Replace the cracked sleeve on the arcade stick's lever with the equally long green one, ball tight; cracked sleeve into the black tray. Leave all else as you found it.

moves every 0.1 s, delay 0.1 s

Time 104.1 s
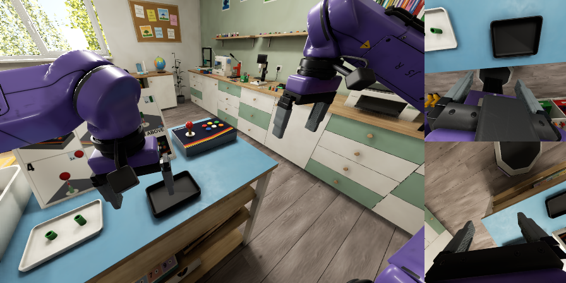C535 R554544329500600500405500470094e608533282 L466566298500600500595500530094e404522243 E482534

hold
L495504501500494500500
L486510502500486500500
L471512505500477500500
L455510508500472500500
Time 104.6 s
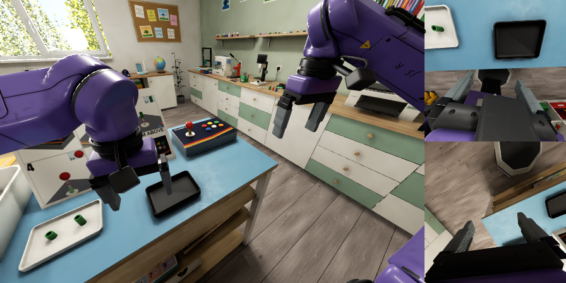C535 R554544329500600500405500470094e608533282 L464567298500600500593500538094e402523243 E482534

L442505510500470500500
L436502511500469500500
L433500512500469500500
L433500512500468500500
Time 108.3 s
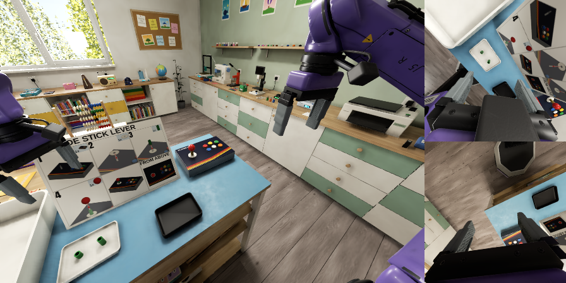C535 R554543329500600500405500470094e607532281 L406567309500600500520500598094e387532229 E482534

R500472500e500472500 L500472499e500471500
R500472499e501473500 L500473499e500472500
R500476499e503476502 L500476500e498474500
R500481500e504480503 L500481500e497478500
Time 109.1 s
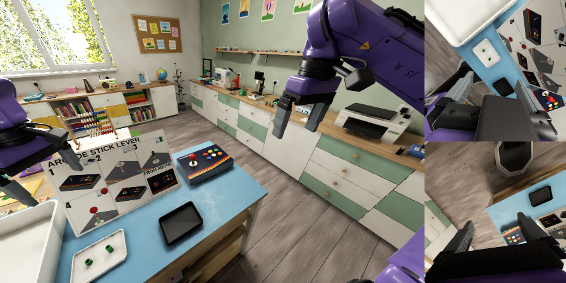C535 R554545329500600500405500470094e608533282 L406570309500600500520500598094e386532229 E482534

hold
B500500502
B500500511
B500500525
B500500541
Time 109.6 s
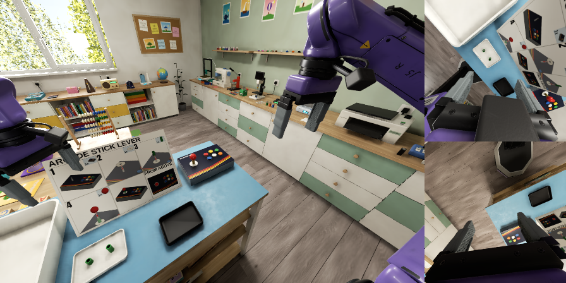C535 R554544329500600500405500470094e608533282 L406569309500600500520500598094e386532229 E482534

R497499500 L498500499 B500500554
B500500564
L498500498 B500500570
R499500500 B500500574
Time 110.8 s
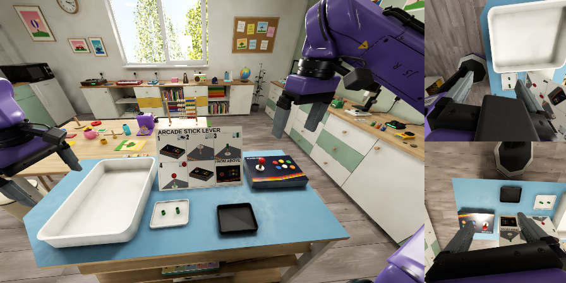C535 R554544330500600500405500470094e608533282 L406569308500600500520500598094e387532229 E482534

hold
hold
L500500500
hold
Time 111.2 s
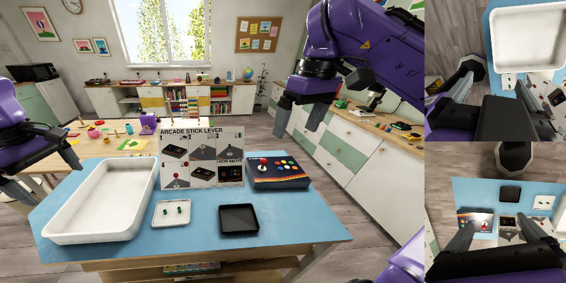C535 R554544329500600500405500470094e608533281 L406569309500600500520500598094e386532229 E482534

hold
hold
hold
E493511
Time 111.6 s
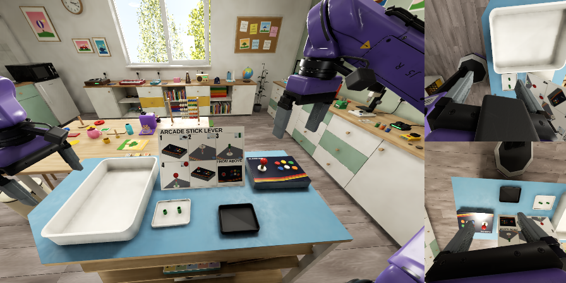C535 R554544329500600500405500470094e608533281 L406569309500600500520500598094e387532229 E482534

E480531
E467549
E466552
E476536
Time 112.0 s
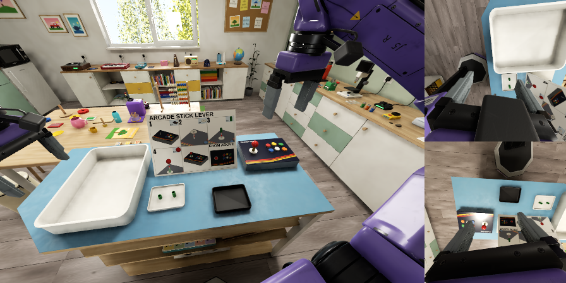C542 R546542335500600500408500462094e603530292 L400567302500600500511500599094e387530221 E478542

hold
hold
hold
hold
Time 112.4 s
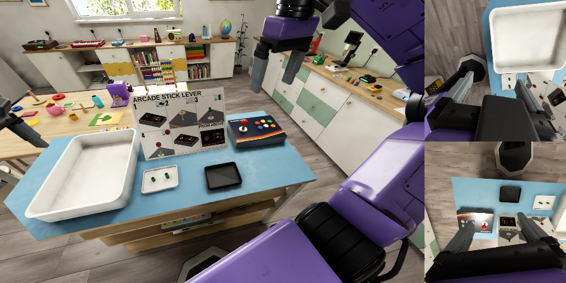C547 R539540338500600500410500456094e599528299 L396565296500600500505500600094e388528215 E474547

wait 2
R501511510500509500497
R503522521500519500492
R505536534500531500500
R507545544500539500495e504526522
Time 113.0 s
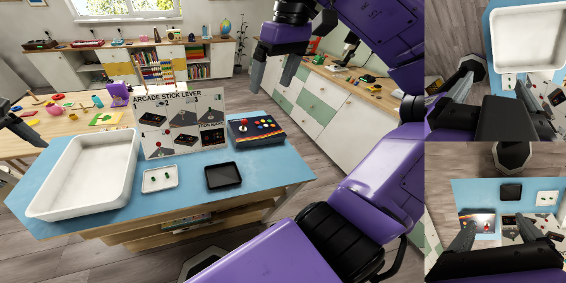C547 R539544342500600500406500467086e600530301 L396565297500600500505500600094e388528215 E474547

R507551549500544500500e503528522
R507553550500547500495e501526521
R507554551501547500500e500523518
R508554551501547500495e498520517
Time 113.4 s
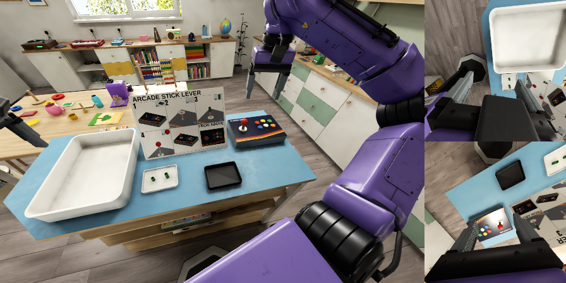C547 R541559357500600499401500513076e600537307 L396565296500600500505500600094e388528215 E474547

R508554551501547500500e495517516
R508554551501548500495e492515517
R508554552501548500500
R507554552501548500495
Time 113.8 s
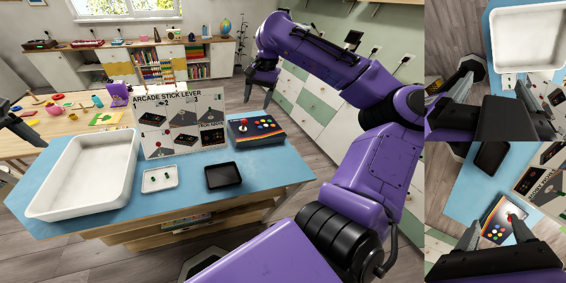C547 R544576373500600499420501560066e598543313 L396565296500600500505500600094e388528215 E474547

R507555551501547500500
R507555549502547500496
R507555544502545500500e481512518
R506554537502542500500e483514517
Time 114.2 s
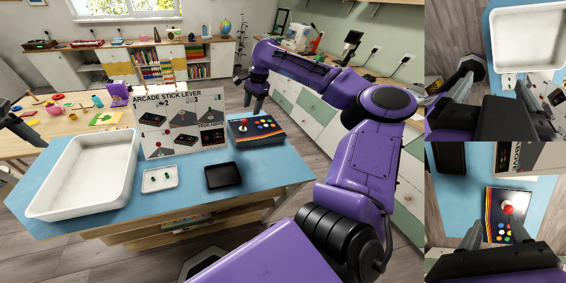C547 R545591387500600498455501589057e593545319 L396565296500600500505500600094e388528215 E474547

R505548528501533500500
R503539520501524500500
R502525512
hold
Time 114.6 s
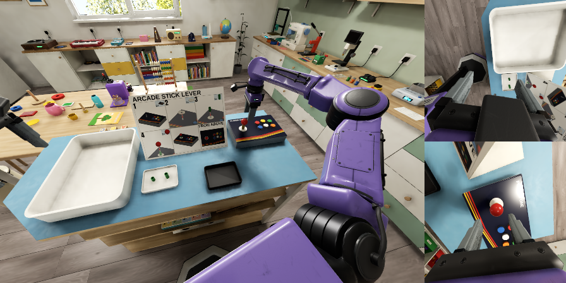C547 R547608397500600499495501600057e587549323 L396565296500600500505500600094e388528215 E474547

hold
R500501500501501500500
hold
hold
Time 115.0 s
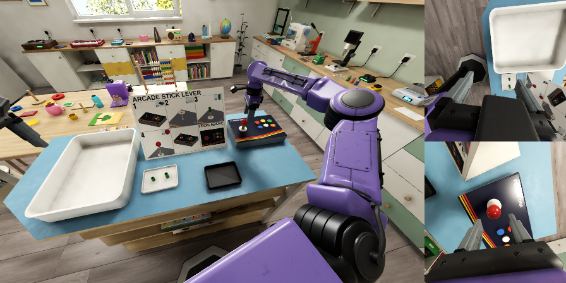C547 R547610398500600500498500600057e587550324 L396565296500600500505500600094e388528215 E474547

R494505499500500500495
R488510499500500500491
R488519498
R492525499
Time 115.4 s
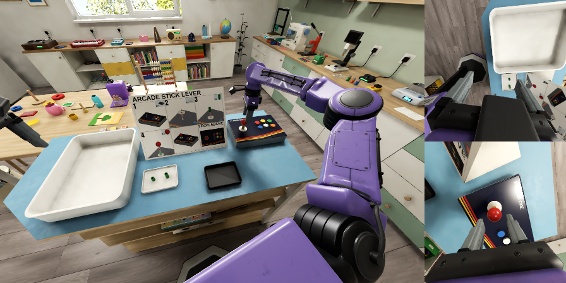C547 R545612398500600500498500600048e586550325 L396565296500600500505500600094e388528215 E474547

R497525499
R499522500
R500514500
hold
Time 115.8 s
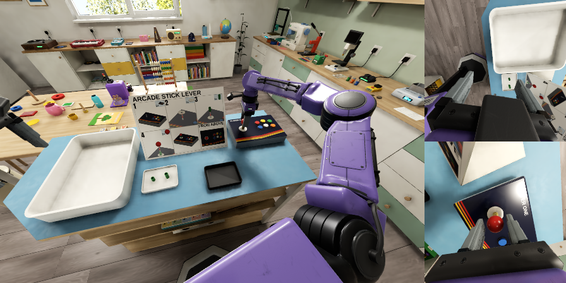C547 R544619398500600500498500600048e585552326 L396565296500600500505500600094e388528215 E474547

hold
hold
hold
R500500500500500500460
R500500500500500500460
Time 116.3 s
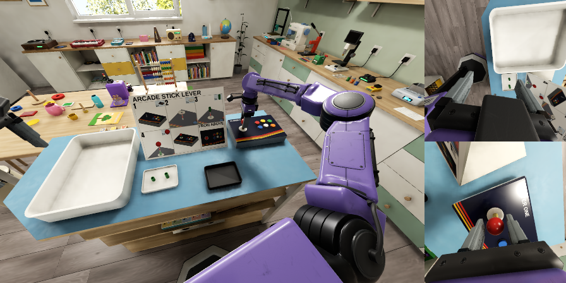C547 R544620398500600500498500600048e585552326 L396565296500600500505500600094e388528215 E474547

R500500500500500500466
hold
R500500500500487500500e503506501
R500500500500463500500
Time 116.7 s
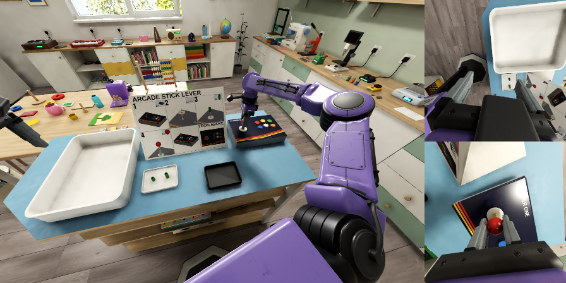C547 R544620398500600500498500600033e585552326 L396565296500600500505500600094e388528215 E474547

R500500500500440500500
R500500500500426500500e505512501
R500500500500420500500
R500500500500418500500
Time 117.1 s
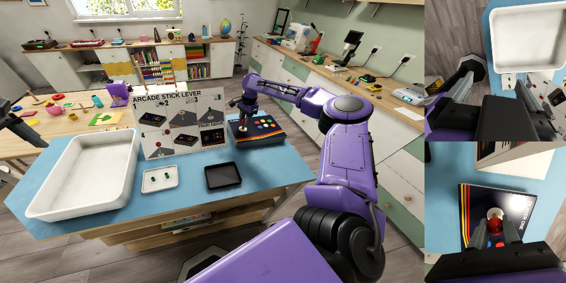C547 R544621398500600500441500581033e586555326 L396565296500600500505500600094e388528215 E474547

R500500500500418500500e504512501
R500500500500418500500
R500500500500418500500
R500500500500417500500e503512501
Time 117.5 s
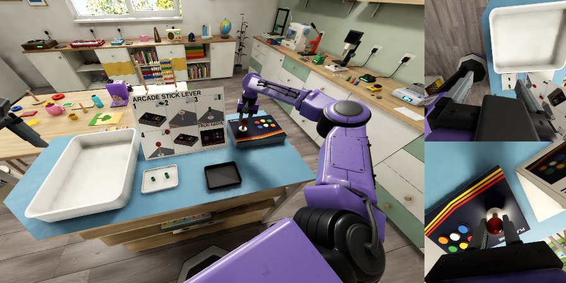C547 R544621398500600500400500505033e588559326 L396565296500600500505500600094e388528215 E474547

R500500500500417500500
R500500500500417500500
R500500500500418500500e502511501
R500500500500418500500
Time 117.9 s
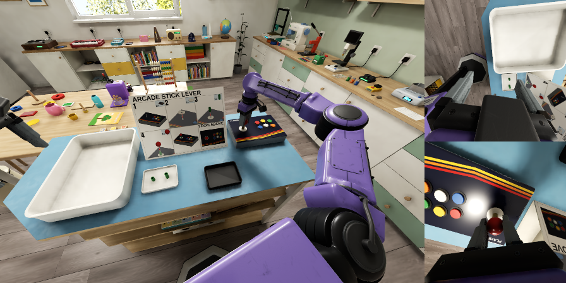C547 R544620398500600500434500425033e589562327 L396565296500600500505500600094e388528215 E474547

R500500500500418500500
R500500500500417500500e501510501
R500500500500417500500
R500500500500417500500
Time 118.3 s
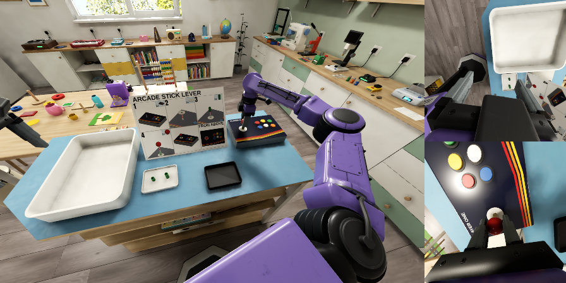C547 R544620398500600500517500402033e589565327 L396565296500600500505500600094e388528215 E474547

R500500500500418500500
R500500500500418500500e501509500
R500500500500418500500
R500500500500417500500
